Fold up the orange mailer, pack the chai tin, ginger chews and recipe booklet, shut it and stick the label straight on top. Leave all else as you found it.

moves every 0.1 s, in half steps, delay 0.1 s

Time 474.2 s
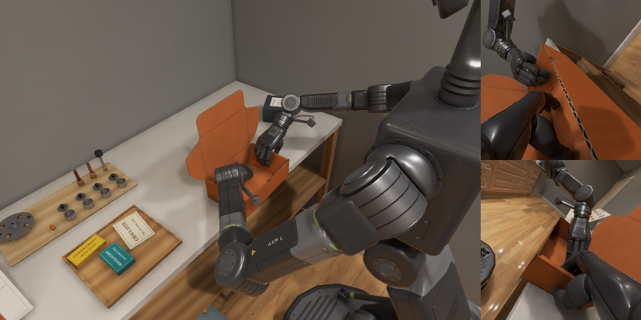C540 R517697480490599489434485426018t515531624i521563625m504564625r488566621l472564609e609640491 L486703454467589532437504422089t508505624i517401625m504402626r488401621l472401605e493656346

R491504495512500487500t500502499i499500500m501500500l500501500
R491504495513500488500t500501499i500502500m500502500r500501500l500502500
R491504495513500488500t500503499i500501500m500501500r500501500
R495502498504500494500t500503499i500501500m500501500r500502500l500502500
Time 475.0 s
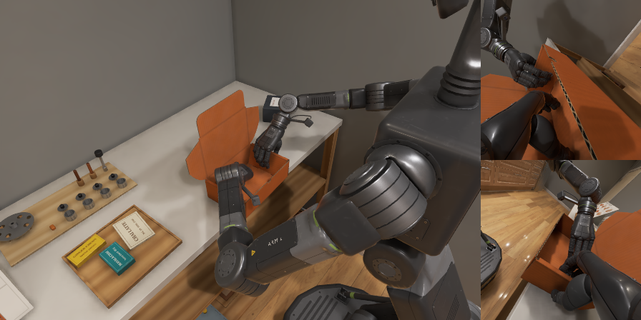C540 R517697479493599492434490426021t515529624i521564625m504566625r487565622l472564609e608639492 L486703454467589532437504422089t508505624i517401625m504402626r488401621l472401605e493656346

R504498509476500521500r501493498e520516492
R501498508481502517500i499481493m501489496l501497500
R498498505490502508500t504531486r501493498l501496499 Lt507499501
R496496500i499486494m500493497r500494498l501495499
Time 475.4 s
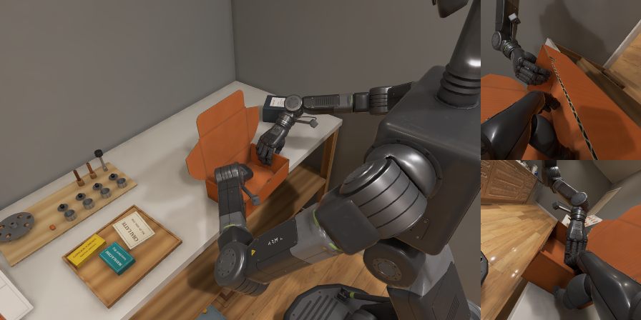C540 R518697481481596479436472428005t516537622i521556623m505558623r488561621l473564609e611643490 L486703454467589532437504422089t508506624i517401625m504402626r488401621l472401605e493656346

Rt504528487i499489496m500495498r500497499l500495499
Rt504529487
Rm500495498
Ri500488495l501495499
Rr500497499
hold
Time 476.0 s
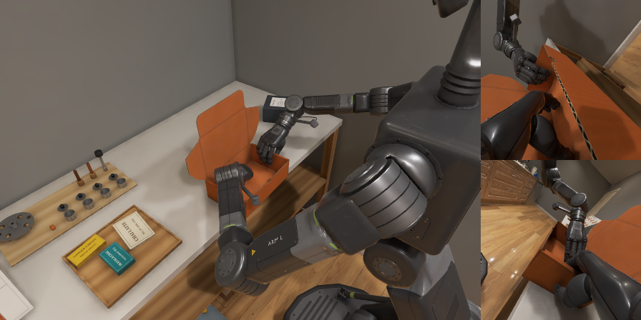C540 R518697481481596479436472428005t515537623i521556624m504558623r488559621l472562609e611642490 L486703454467589532437504422089t508506624i517402625m504402626r488401621l472401605e493656346

hold
R492494497508502492500
R490492496519502483500
R489492494524502479500
R488494492524502479500m500494498l500496499
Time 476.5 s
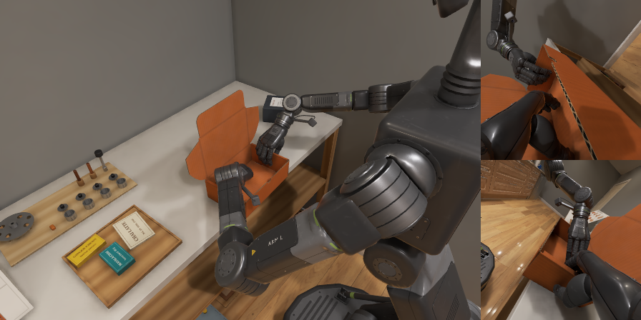C540 R518697481491599490434486426004t515537623i521556624m504558623r488559621l473561609e609639492 L486703454467589532437504422089t508506624i517402625m504402626r488401621l472401605e493656346

R491500493519500483500t504531485i499486494m500492497
R491506495513500488500t503524490i500490496m500494498l500498500
R492506497506502493500t501509497i500497499m500499499r500499500l500501500
R493506499503502497500t500500499i501501500m500502500r500501500l500502500
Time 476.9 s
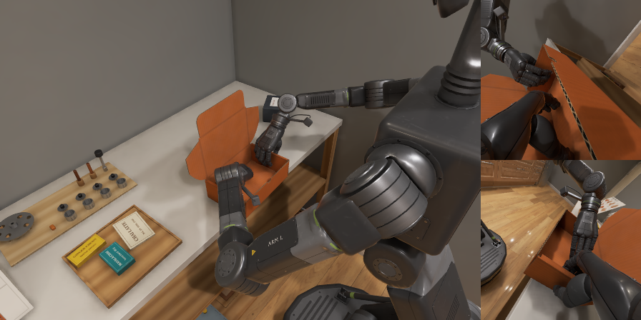C540 R518697480499600499433499426005t515536624i521555623m504556623r488558620l472559609e606637493 L486703454467589532437504422089t508506624i517401625m504402626r488401621l472401605e493656346

Rt500500499i500502500m500503500r500503500l500503500
Rt500500499i500503500m500503500r500504500l500503500
Rt500499500i500503501m500503501r500504500l500503500
Rt500499500l500503500
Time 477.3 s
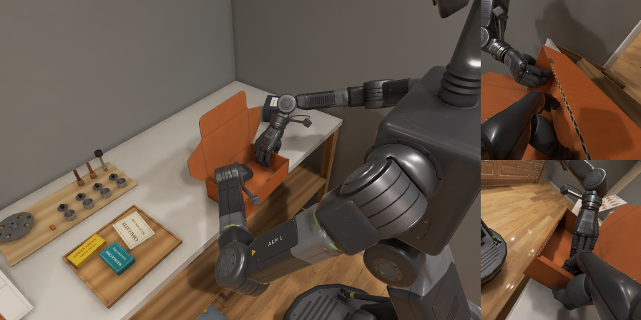C540 R518698480500600500433500426011t515533623i521558624m504560623r488562620l473563608e606637492 L486703454467589532437504422089t508506624i517401625m504402626r488401621l472401605e493656346

Ri500501500m500501500
R496498502t500498500i500502500m500502500r500502501l500504500
R498480501498500501500t500495501i500505501m500504501r500504501l500505501
R499458503496500502500t500494500i500506501m500505501
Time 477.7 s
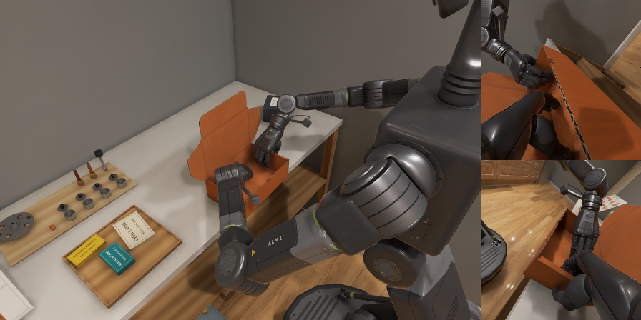C540 R518696480500600500433499426017t515530624i521561624m504563624r488565621l473567609e606637493 L486703454467589532437504422089t508506624i517401625m504402626r488401621l472401605e493656346

R497440503497500503500t500495501i500506501m500505502r500504500l500504500
R498436505497500503500i500505500m500504501r500503500l500502500e509472518
R499438509498498501500i500503500
R504448516497496499500
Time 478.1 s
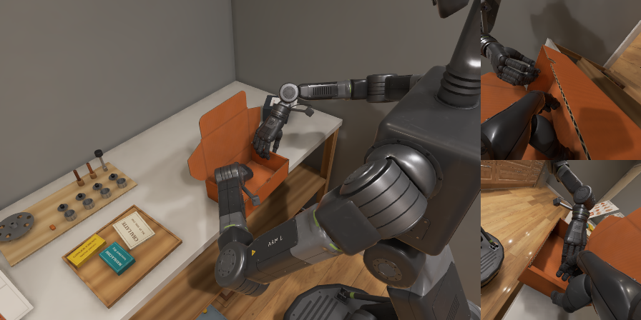C540 R518684481497600498433497426028t515525625i521568625m504568625r488569621l473571609e608631496 L486703454467589532437504422089t508505624i517401625m504402626r488401621l472401605e493656346

R507470521497494499500
R511496526499492498500
R507514521
R500520511500498500500
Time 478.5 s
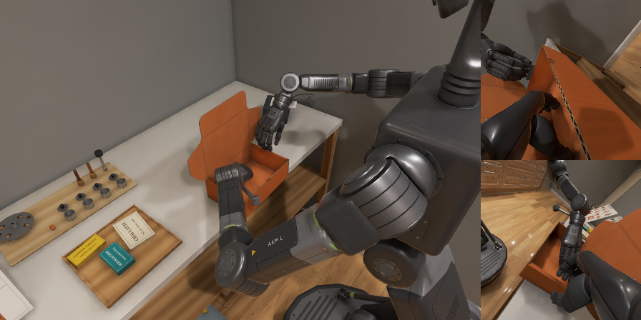C540 R520681485498600497437497423028t515525625i521568625m504568625r488569621l473571609e609630497 L486703454467589532437504422089t508506624i517401625m504402626r488401621l472401605e493656346

R497522503
R496520502
R499518503m500501501
Lt507498501
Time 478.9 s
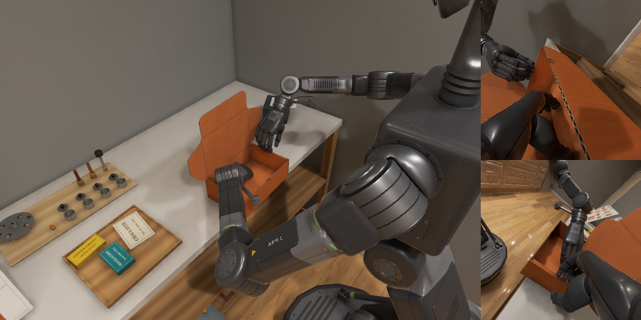C540 R520683485496600497437495422027t515525625i521568625m504567623r488569621l473571609e609631496 L486703454467589532437504422089t508505624i517401625m504402626r488401621l472401605e493656346

R500516504i500501501m500503503
hold
R502512506
R513496521m500504503
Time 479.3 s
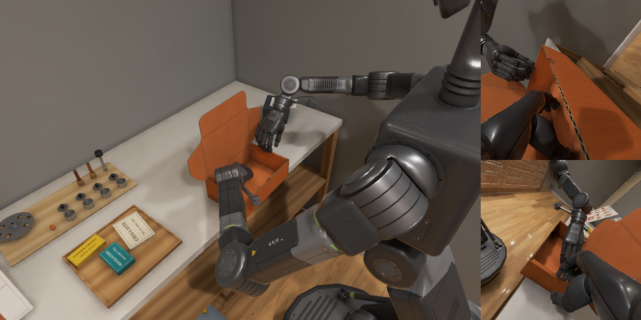C540 R520682485496600497437495422028t515525625i521568626m504567624r488569621l473571609e609631496 L486703454467589532437504422089t508505624i517401625m504402626r488401621l472401605e493656346

R522480538500502500500t500501500m500503503r500499500l500499500
R518476555496512510500 L495534493t507499501i504501501
R510482561491520521500t500501500i500497499m500497499l500499500
R503494564488524524500t500501500
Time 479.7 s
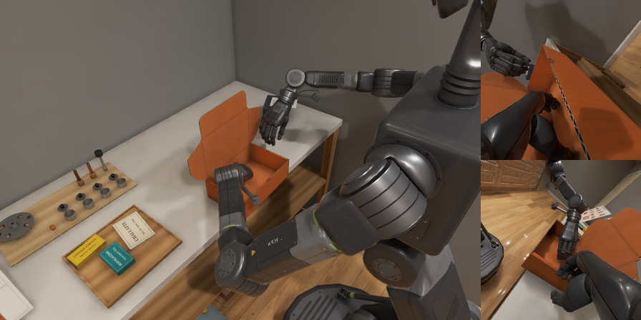C540 R524678494489599494432488428028t515526625i521569626m504570627r488568621l473570609e616630498 L486703454467589532437504422089t508505624i517401625m504402626r488401621l472401605e493656346

R497498562489524526500t500501500i500498500m500497499r500499500l500499500 Lt507498501
R496500558489524526500t500501500 Lt507497502i504502501m500501500
R494502559489524526500t500501500i500499500r500499500l500499500e525516492 Lt507496502
R481500564489524526500t500501500l500499500e505516491
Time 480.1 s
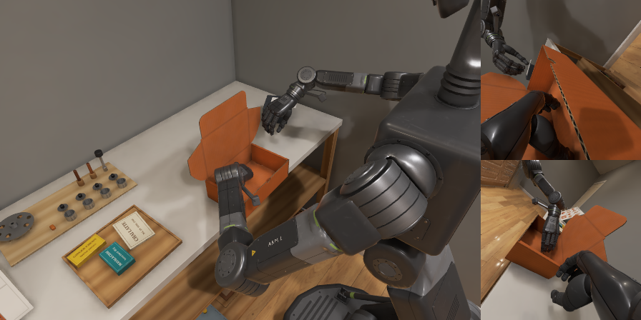C540 R523678506468594490425468442025t515527625i521567626m504567626r488567621l473569609e623634496 L486703454467589532437504422088t508505624i517401625m504402626r488401621l472401605e493656346

R463498567492520523500e473514492 Lt507492502i504504501m500501500
R437494567495512513500 Lt507487502i504507501m500503500
R414490555
R415490505
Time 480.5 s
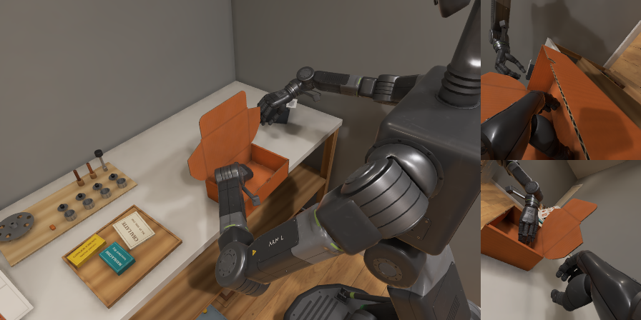C540 R511676520457590489424457451024t515527625i521566625m504567626r488567621l473569609e609634495 L486703454467589531437504422087t508505624i517401625m504405626r488401621l472401605e493656346

R439496456500502500500 Lt507491502i504506502m500499500
R490498444496502502500 Lt507493502i504505502
R539500454493504503500e580518504 Lt507495502i504504502m500498500
R562500455489506505500e598516503 Lt507497501i504503501
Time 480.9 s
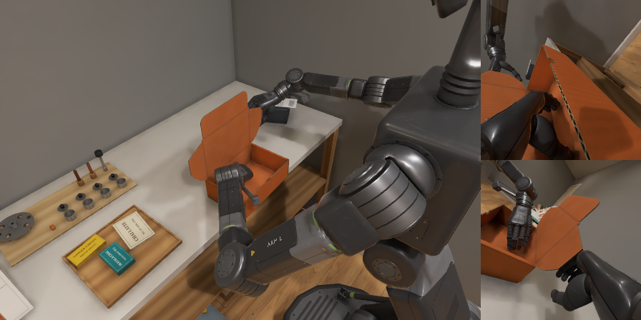C540 R508675510456589488423456454024t515527625i521566625m504567626r488567621l473569609e612637494 L486703454467589531437504422087t508504624i517401625m504404626r488401621l472401605e493656346

R558502446485506506500e595518493
R541500438484506509500e579518487 Lt507494502i504504501
R525502429486506508500
R507502422488506507500i501500500 Lt507495502i504503501
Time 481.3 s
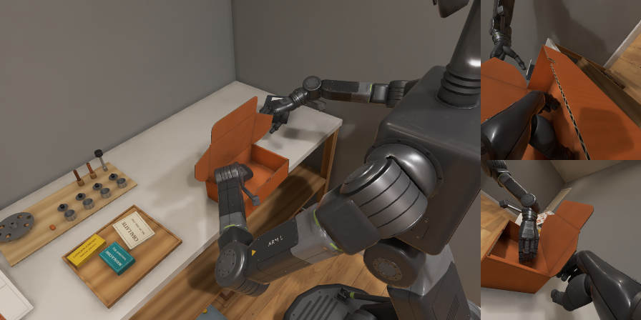C540 R518675498451585481424447463024t515527625i520566625m504567626r488567621l473569609e630640492 L486703454467589532437504422088t508505624i517401625m504403626r488401621l472401605e493656346

R487502421488508507500
R464502428491510504500 Lt507492502i504504501
R447504440496514502500 Li504505501m500501500
R430502457498516501500e461494510
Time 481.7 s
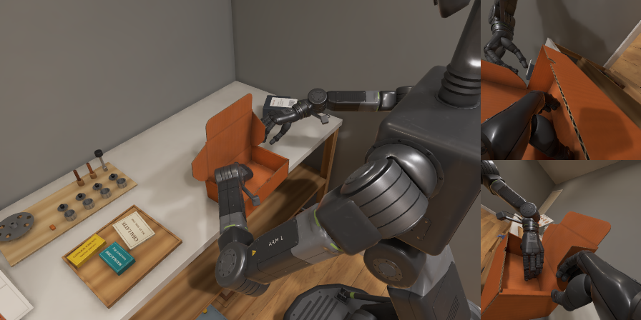C540 R514675484447582480423443471023t515527625i521565625m504565625r488567621l473569609e632643490 L486703454467589532437504422088t508505624i517401625m504403626r488401621l472401605e493656346

R421502470500518500500e445488514
R416500489500518500500m500502500e435482516 Li504504501
R418500495500518500500e432482513 Lt507494502m500499500
R444500501r500502501e456486508 Lt507495501i504503501
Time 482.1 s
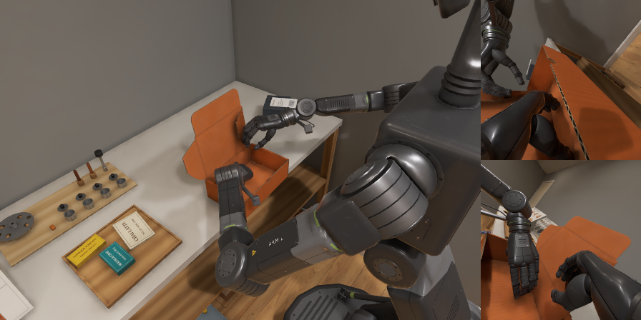C540 R497675479444582487420443483024t515527625i521566625m504567625r488566621l474567609e619640492 L486703454467589532437504422087t507505624i517401625m504404626r488401621l472401605e493656346

R483500501r500500501l499502500
R535502501502494499500m500499500l498503500 Lt507496501
R574502500502484499500l497504500 Lt507497502i504503501
R588504520499478498500 Lm500499500
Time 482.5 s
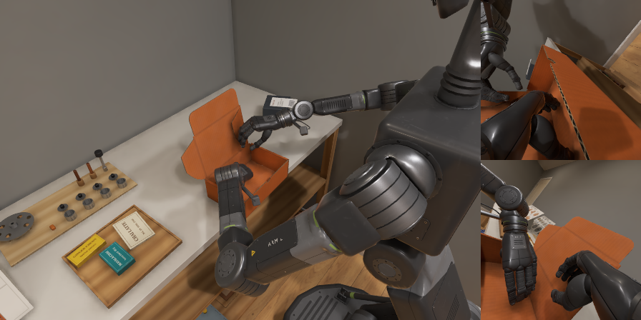C540 R502675478444582486420443480023t515527625i521566625m504566625r488566622l473569609e624640493 L486703454467589531438504422088t508505624i517401625m504403626r488401621l472401605e493656346

R585502543499476498500l499500500 Lt507498501i504502501
R571500566502476499500l501499500 Lt507497501i504503501
R553500576504480498500 L495534493t508492502i504505502m500501500
R528500553 Li504505501
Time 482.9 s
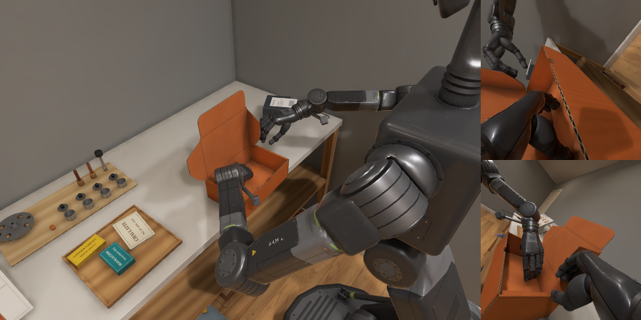C540 R517675489448583479424444467023t515527625i521566625m504566625r488566622l473569609e633642490 L486703454467589532437504422088t507505624i517401625m504403626r488401621l472401605e493656346

Lt507493502i504504501
hold
Lt507494502
Lt508495502i504503501
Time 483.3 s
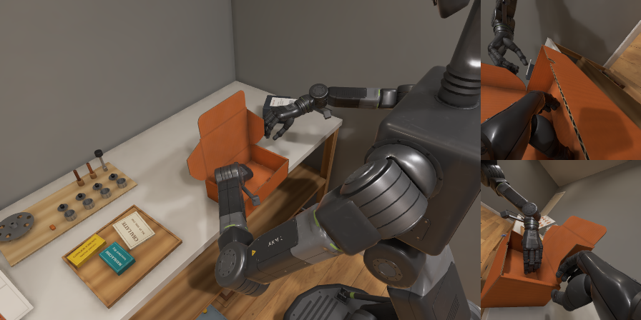C540 R519675492448583478425444466023t515527625i521566625m504566625r488566622l473569609e633642490 L486703454467589531437504422088t507505624i517401625m504403626r488401621l472401605e493656346

Lt508496501m500499500
R510502492
R543502467e554484499
R561500449502498499500t500498500i500503500m500503500r500503500l500502500 L497528493i504502501
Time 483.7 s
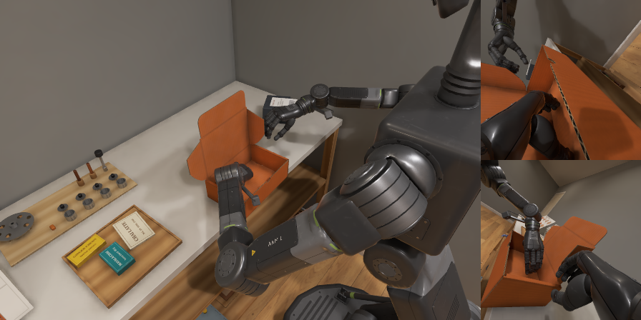C540 R523675489448583479425444466023t515527625i521566625m504566625r488566622l473569609e638640490 L486703454467589532437504422088t508505623i517401625m504403626r488401621l472401605e493656346

R550498447507494497500 L498514490t507497502
R522498459513492495500t500496500i500504500m500504500r500504500l500503500 L500486489
R499498472516492496500t500496500i500503500m500504500r500504500l500504500 L497446488492500497500t507499501i504503501
R490496480516492496500i500503500 L494406492493500499500t504498501
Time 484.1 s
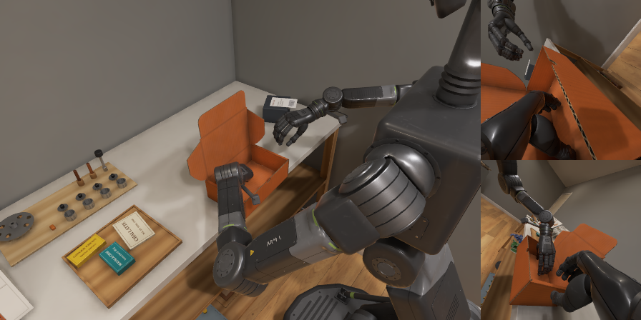C540 R530675480451586483425449458031t515524625i521570625m504570625r488571622l473572609e645636491 L486698453468590529437502422085t514503625i521402626m504402626r488401621l472401605e491654345

R487494484516492496500t500496500i500504500m500504500r500504500l500504500 L495390493t501502500i500499500m500499500
R483494485516492496500 L494398485496502495500t500501500i500499500r500502500l500502501
R482496488516492496500t500495500i500505500m500505500r500505500l500505500 L484424461490500487500t500495501i500503501m501502500
R482496488516492496500t500497500i500503500m500503500r500502499l500503500 L471454436485500480500t500502499i501500500m501500500l500501500
